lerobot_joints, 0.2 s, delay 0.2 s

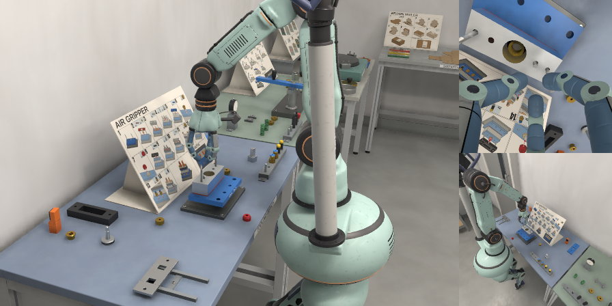R joints -5 -6 132 0 45 -85, 297 30 163, 0 1 -100, 1 100 1, 19, tips 0 -18 146, 15 9 146, -15 9 147. Torso joints 272. Base. Camera -201 1256 768, 30 -86 -41, -94 -34 3
{"j1.pos": -5.0, "j2.pos": -5.7, "j3.pos": 132.4, "j4.pos": 0.1, "j5.pos": 45.2, "j6.pos": -84.5, "grip.pos": 14, "thumb_x.pos": 0.0, "thumb_y.pos": -18.1, "thumb_z.pos": 146.5, "index_x.pos": 14.8, "index_y.pos": 8.6, "index_z.pos": 146.1, "middle_x.pos": -15.4, "middle_y.pos": 9.3, "middle_z.pos": 146.5, "t1.pos": 272.3, "forward.pos": 0.0, "left.pos": 0.0, "turn_left.pos": 0.0}

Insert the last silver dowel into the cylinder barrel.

{"j1.pos": 2.2, "j2.pos": -10.2, "j3.pos": 133.6, "j4.pos": 1.3, "j5.pos": 48.8, "j6.pos": -83.8, "grip.pos": 14, "thumb_x.pos": 0.0, "thumb_y.pos": -18.4, "thumb_z.pos": 146.4, "index_x.pos": 15.1, "index_y.pos": 8.9, "index_z.pos": 146.1, "middle_x.pos": -16.0, "middle_y.pos": 9.5, "middle_z.pos": 146.6, "t1.pos": 272.3, "forward.pos": -0.1, "left.pos": 0.2, "turn_left.pos": 0.0}
